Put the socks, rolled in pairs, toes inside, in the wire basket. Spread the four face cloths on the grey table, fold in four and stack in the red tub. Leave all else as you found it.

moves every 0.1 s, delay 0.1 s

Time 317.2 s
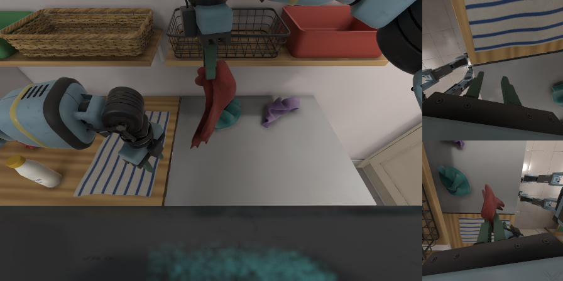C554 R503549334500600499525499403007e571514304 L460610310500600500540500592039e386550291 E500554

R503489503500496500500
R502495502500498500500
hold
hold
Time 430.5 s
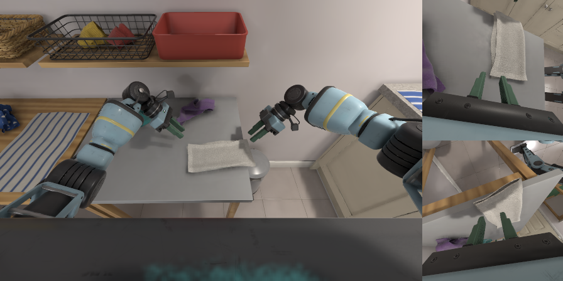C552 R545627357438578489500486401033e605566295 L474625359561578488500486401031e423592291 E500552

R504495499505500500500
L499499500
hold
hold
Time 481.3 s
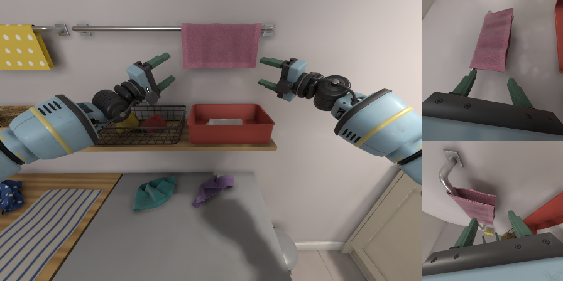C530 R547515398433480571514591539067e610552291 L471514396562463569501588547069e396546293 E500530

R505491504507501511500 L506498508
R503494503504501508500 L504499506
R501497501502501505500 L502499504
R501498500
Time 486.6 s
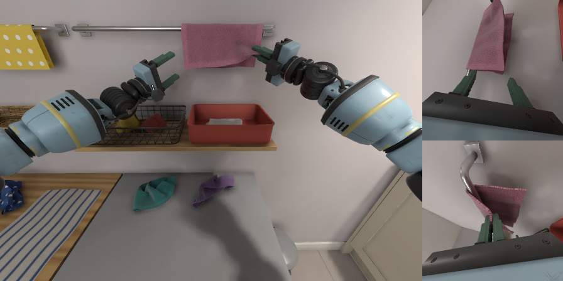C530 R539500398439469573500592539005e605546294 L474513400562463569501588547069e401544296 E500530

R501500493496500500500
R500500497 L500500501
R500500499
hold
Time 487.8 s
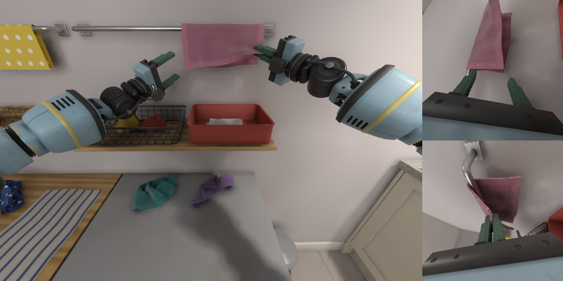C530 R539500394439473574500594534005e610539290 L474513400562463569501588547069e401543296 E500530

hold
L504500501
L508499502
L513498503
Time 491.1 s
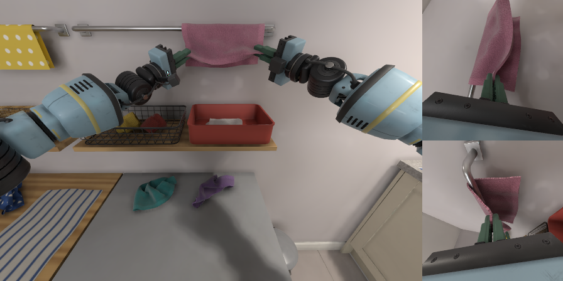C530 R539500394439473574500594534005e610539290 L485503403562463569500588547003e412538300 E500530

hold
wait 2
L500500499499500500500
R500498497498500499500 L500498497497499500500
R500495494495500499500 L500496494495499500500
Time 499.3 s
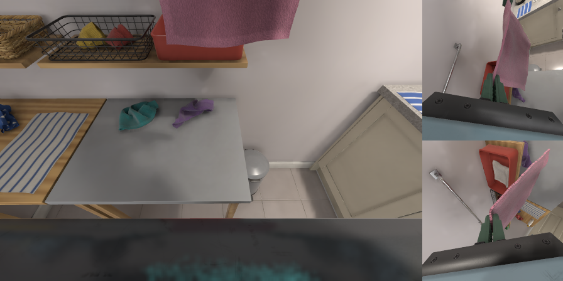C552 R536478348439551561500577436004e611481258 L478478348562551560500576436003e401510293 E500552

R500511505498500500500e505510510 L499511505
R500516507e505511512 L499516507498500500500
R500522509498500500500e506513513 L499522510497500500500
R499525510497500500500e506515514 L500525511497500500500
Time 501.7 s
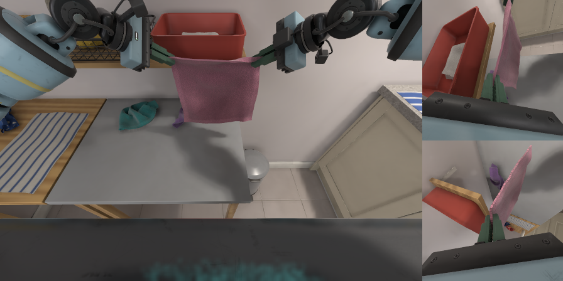C552 R534557367439563548499560420004e618513283 L476557367562563547500560420003e390553293 E500552

R500531499498500500500 L500532500498500500500
R500529499 L500530499
R500528495500500500500 L500527495e494510492
R500527489501500500500 L500526490502500500500e491509489
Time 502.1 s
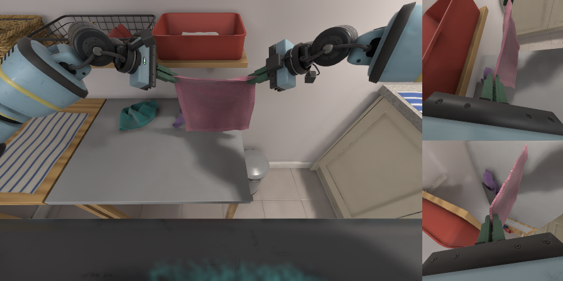C552 R534571367439564547499558419004e617518286 L476571367562564545499558419003e389559291 E500552

R501525483502500500500 L499525484503500500500
R501524480503500500500e503499497 L500525480502500500500
R500520481e504501497 L500521481502500500500
R500519482501499500500e504504498 L500518482502500500500
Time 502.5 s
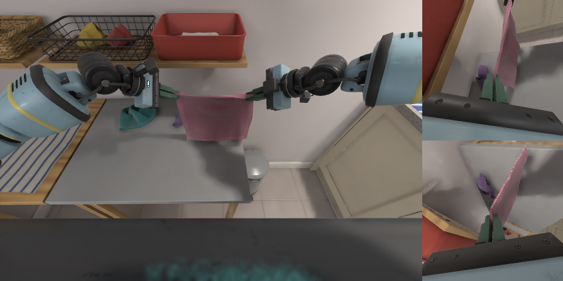C552 R534583361439562549499561421004e618518285 L476583361562563547500561420003e385564286 E500552

R499517481502499500500e511517496 L500516483502500500500
R499521479502500500500e521540493 L500521481502500500500
R500521479503500501500e524550489 L500522479503500500500
R501522479504500501500e521551486 L500524478503500500500
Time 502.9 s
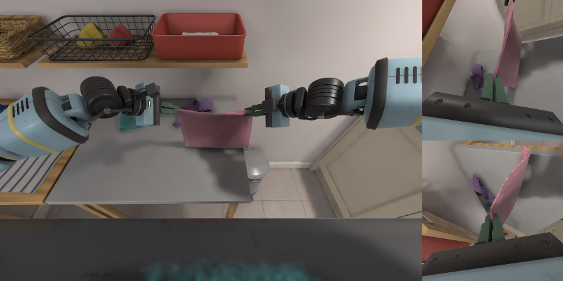C552 R534591352439561550500563422004e624527283 L476591353562561550500563423003e381568280 E500552

R500521479504500500500e516547485 L500523478503501500500
R500521478504500500500e512543484 L500523477503500500500
R500523477504500500500e510541482 L500523477503500500500
R500522477504500501500e508539481 L500522477503500500500
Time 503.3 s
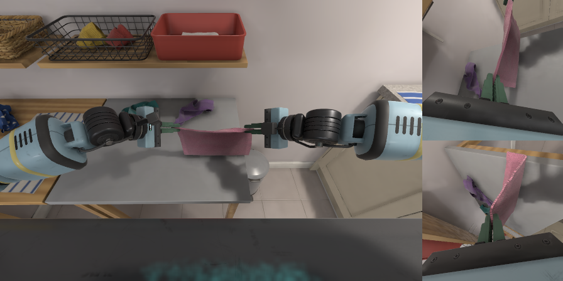C552 R534602342439559553500567426004e631548276 L476602343562559552499567426003e377573272 E500552

R500521477503500501500e507536480 L500522477504500500500
R500522477503500500500e505536478 L500523477504500500500e498522477
R500520479504500500500e503533477 L500519479504500500500e501526473
R500521479504501500500e502531476 L500521479504500500500e503527471
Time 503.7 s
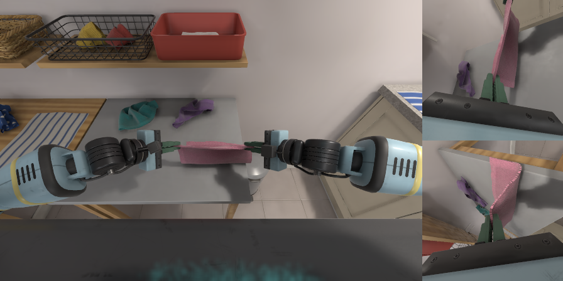C552 R534611332439556556500571429004e634564267 L475611332562556556499571430003e375580263 E500552

R500520479504501501500e501531475 L500521480504500500500e504526470
R500518482504500501500e499533471 L500518483503500500500e504522472
R500515485504500500500e496534468 L500514486503500500500e504517476
R500514486503500500500e493535466 L500513487503500500500e504515476
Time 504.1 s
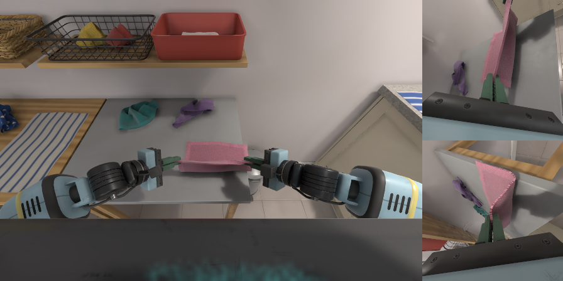C552 R534620323439552559499575434004e635577256 L476620324562553558499575433003e376591251 E500552

R500515486503500500500e491535461 L500515485503499500500e506516473
R501516484504501500500e488534457 L500516484504499500500e507516471
R501515485504501500500e487529459 L500515485504500500500e506513473
R501513488503501500500e489521468 L500513488503500500500e507511477
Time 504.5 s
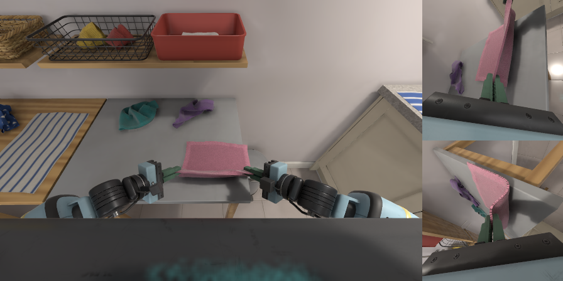C552 R534627317439550562500578437004e631592240 L476627317562549561499578437003e378598239 E500552

R500508493e493512480 L500507493e506509483
R500504497501500500500e496505491 L500503498501500500500
hold
hold
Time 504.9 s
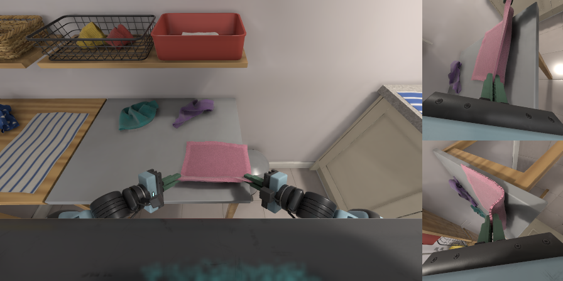C552 R534630313439548563500580440004e627598230 L476630314562547563499580440003e380601232 E500552

L500501499
hold
hold
hold
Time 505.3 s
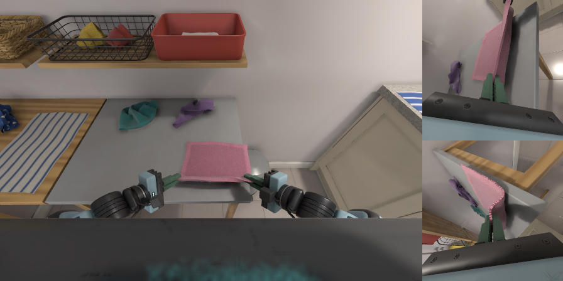C552 R534630313439548563500580440004e627598231 L476630314562547563499580440003e381601232 E500552

R492502506e490511502 L492503502e497497497
R486504512e481519504 L486505504e494495494
R489503509e486514503 L489503503e496497496
Re496504501
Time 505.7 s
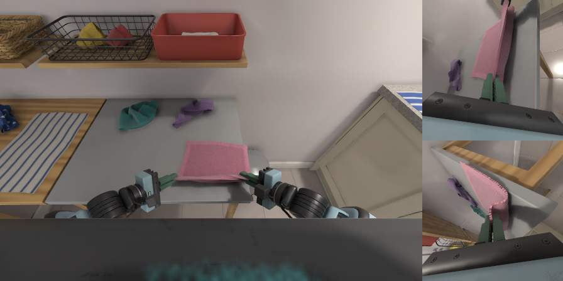C552 R530631316439547563500580440004e623602232 L472632315562547563499580440003e379600231 E500552

L500500500
hold
hold
hold
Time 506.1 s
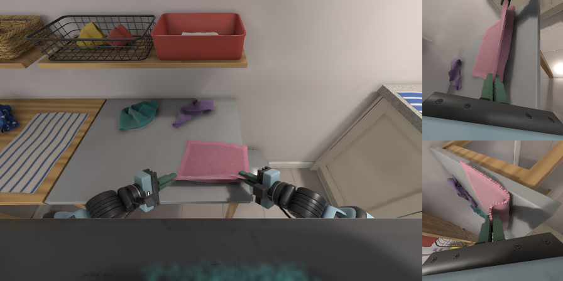C552 R529631317439548563500580440004e622603232 L471632315562547563499580440003e379600230 E500552

hold
hold
R500496503 L500497503499500500500
R500492506499500500500e498501504 L500493507e501501505
R501486511498500500500e497502508 L500486512498500500500e503502509
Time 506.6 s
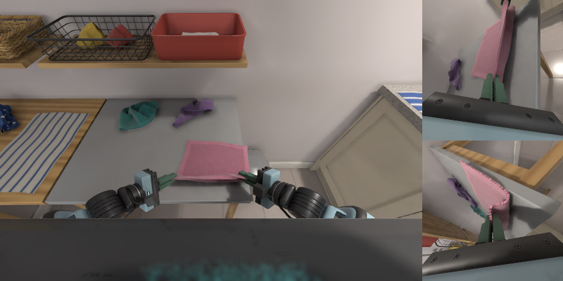C552 R530631317439548563500580440004e622603232 L472631315562548562499580439003e379600231 E500552

R501481516498500500500e498499516 L500481516497500500500
R500477520497500500500e500495525 L500477520497500500500
R500473523496500500500e500492530 L500474523496500500500
R500472523496500500500e500491531 L500472524496500500500
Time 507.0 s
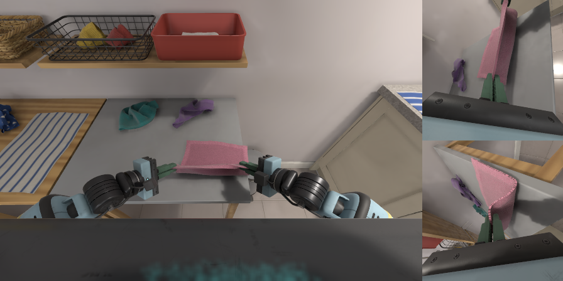C552 R530623324439550561500577437004e621603239 L472623322562550560499577437003e379599238 E500552

R500470524496500500500e498490532 L500471525496500500500
R500472524496500500500e497490530 L500472524496500499500
R500473524496500500500e496489528 L500472524496500499500
R500475523496500500500e495490527 L500475523496500500500
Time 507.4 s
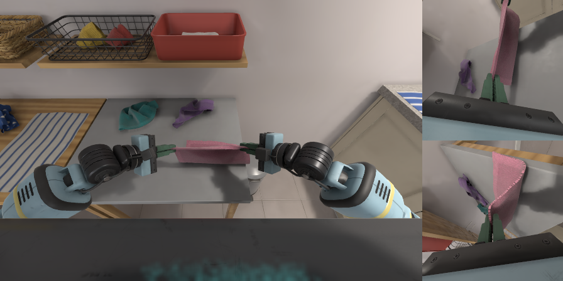C552 R530610334439554558500573432004e621598253 L472611333562554557500573432003e380595252 E500552

R501475522497500500500e494490526 L500475523497500500500
R500475522497500500500e493490525 L499476523497500500500
R500473524497500500500e492488526 L499473523497500500500
R501474524497500500500e491486526 L499474523497500500500
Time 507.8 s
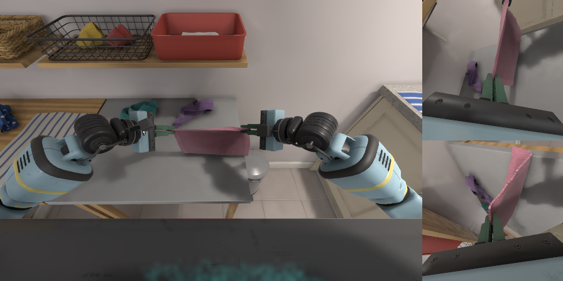C552 R530599344439557555500569428004e618594265 L472599343562557554500569428003e383591264 E500552

R500475524497500500500e490486525 L500475524497500500500
R500476524497501500500 L500475525497500500500
R500477525497501500500 L500476524497500500500
R501478526497500500500 L499478525497500500500
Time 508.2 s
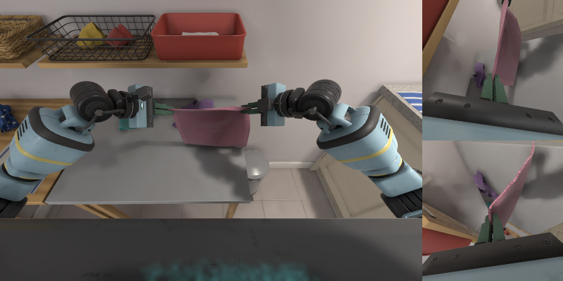C552 R530587355439559552499566425004e613588277 L472588354562559551500566425003e388586275 E500552

R501478526497500500500 L500478527497500500500
R500479527498500500500 L500479528
R500481527498500500500 L499481526498500500500
R500488518 L499487519
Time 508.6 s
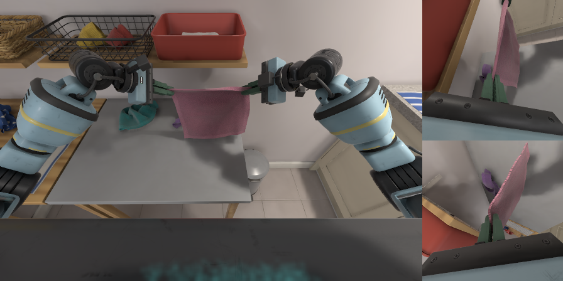C552 R530577366438561550499563422004e607581287 L472578366562561549500563422003e394580286 E500552

R500497509 L500495510
R501512498 L500510499500499500500
R501523491 L500522491
R500527487 L500527487
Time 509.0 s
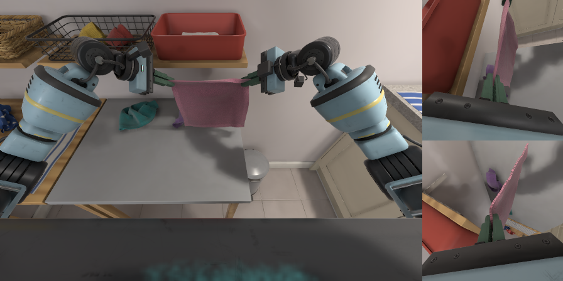C552 R530577371439562549499562421004e605579289 L472577371562562548500561421003e397578289 E500552

R500525484 L500526485
R500524481 L499524481501500500500
R500523477501500500500 L500523477
R500521474502500500500 L500522474502500500500
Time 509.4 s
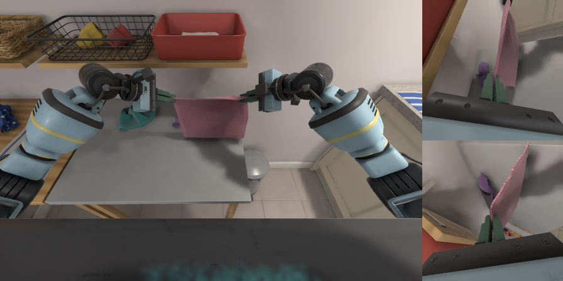C552 R530588364439562549499562422004e608586282 L472588364562562548500562421003e393584281 E500552

R500521473502500500500 L500521472503500500500
R500521472503500500500 L500520472503500500500
R500521471503500500500e515510474 L500522472503500500500
R500521473503500500500 L500522473503500500500
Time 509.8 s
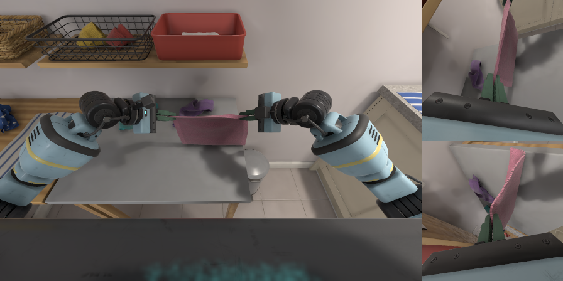C552 R530598352439560552499565424004e614592271 L472598352562560551500565424003e387590271 E500552

R500521474503500500500 L500522473
R500522474503500501500 L500522474503500500500
R500522474503500501500 L500522474504500500500
R500522474504500500500 L500522474504500500500e491505474
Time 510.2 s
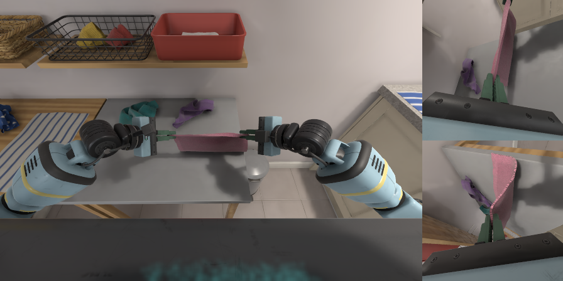C552 R530607340439557555499569427004e618597260 L472608340562557554500568427003e383595259 E500552

R500521475504500500500 L500521476504500500500
R500521476504500500500e507505473 L500522476503501500500
R501520477504500500500 L500521476504500500500
R500521477504500500500 L500521476504500500500
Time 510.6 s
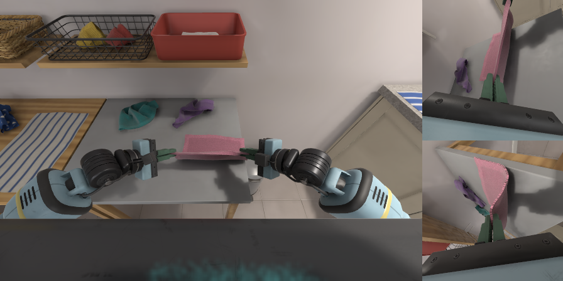C552 R530617329439553558499573432004e621600247 L472617329562554557500572431003e380597247 E500552

R500522476505500500500 L501522476504500500500
R500521476505500500500e495511465 L500522477505500500500
R500521478504500500500e490514461 L500521478505500500500e507511466
R500516484504500500500e487513466 L500516483504500501500e511513468
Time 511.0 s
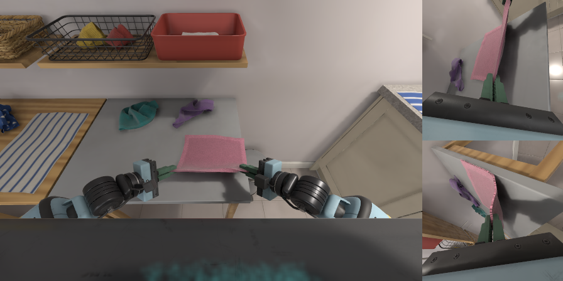C552 R530627319439550561499577437004e621604233 L472627318562550560500577436003e379600234 E500552

R501512489e489509474 L500511489e511510475
R501506495e494505487 L500505495501499500500e506505487
R500502499e498502496 Le501502496
Re500501499
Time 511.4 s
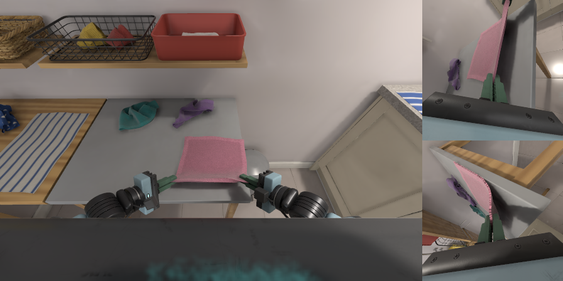C552 R530632314439547563499580439004e616608223 L472632313562548562500579439003e383604224 E500552

R500499500501500500500
hold
hold
hold
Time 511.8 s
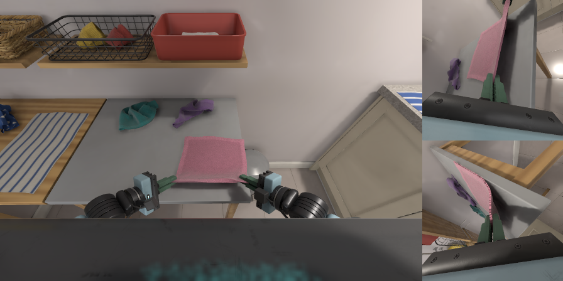C552 R530632313439547563499580440004e616608222 L472632312562548562500579439003e383604223 E500552

R500502498 L500502498501500500500e502502495
R501503496501500500500 L500503496e504503490
R502505493502500500500e495502486 L501505492502500500500e506504487
R502507491503500499500e493503481 L502505490503500500500e507504483
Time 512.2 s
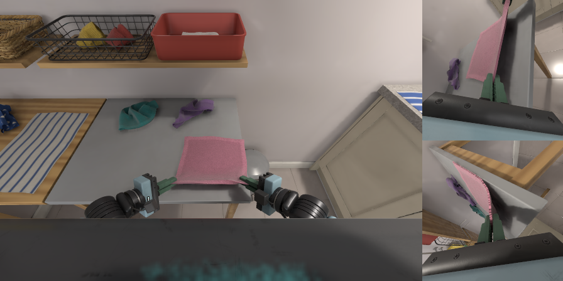C552 R530633312438547564499580441004e616608221 L472633311562547563500580440003e384605221 E500552

R502509489503501499500e492503479 L501508488502500500500e509505480
R502508489503501500500e492502478 L502508488503501500500e510504478
R502509489503500500500e493501480 L502508488503500500500e509503480
R502508490e495500483 L501507489503500500500e508502483
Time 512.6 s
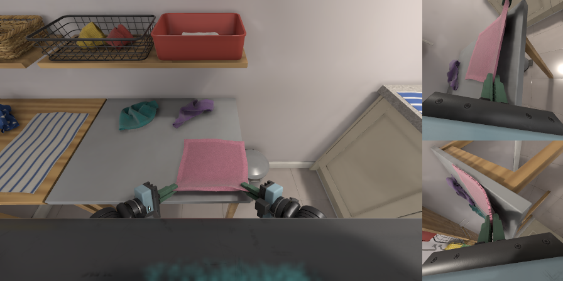C552 R531637307439544566499583444004e613610212 L473636306563544564500583444003e388607213 E500552

R502506492502500500500e496500487 L501505492e506502487
R501503495e496500490 L500503495501500500500e505501491
R501502498 L500502497
hold
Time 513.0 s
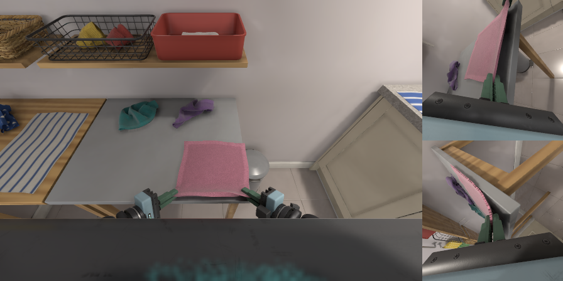C552 R531639304439543567500584446004e611610206 L473638303563543565500584446003e391607207 E500552

hold
hold
R500499501501500500510 L500498501500500501507
R500498502500500500511e496502498 L500497502500500501512e505503498
R500497503e494503497 L500497502e507504496
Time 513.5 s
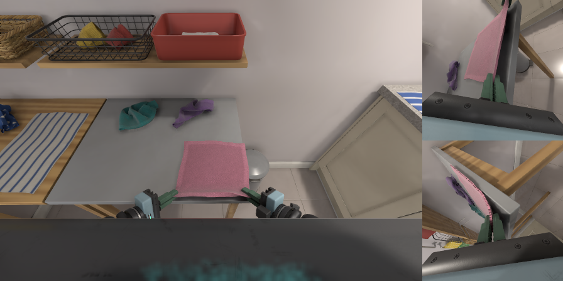C552 R531639304439543567500584446012e611610206 L473638303562543565499584445006e391608207 E500552

R500496502500500500504e494503498 L500497502500499500504
R500496500e495502496 L500497500
R500497497e495501493 L500497498500500500503e505501494
R501498489e494499485 L499497493e507500487
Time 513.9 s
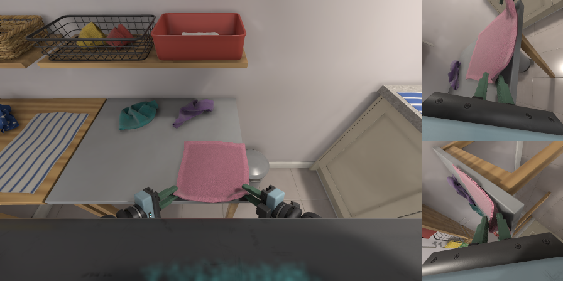C552 R531637305439543567500584446019e608611205 L473637303562543566499584445019e393609205 E500552

R502499482500500500505e493496477 L498498487e507498481
R502499479e492495474 L498499484e507496478
R502499480500500500506e492494475 L498499484500500500508e508495478
R501500486 L499500488e505496484
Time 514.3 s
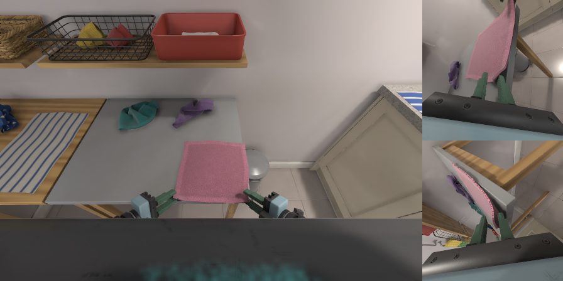C552 R532637299439543567500584446024e606609196 L472636299562543565499584445022e396608198 E500552

R500502493500500500507 L501502491500500500508
R498506498 L503505494
R496509499500500500509 L505508495500500500508
R496511500 L506511496e512504493
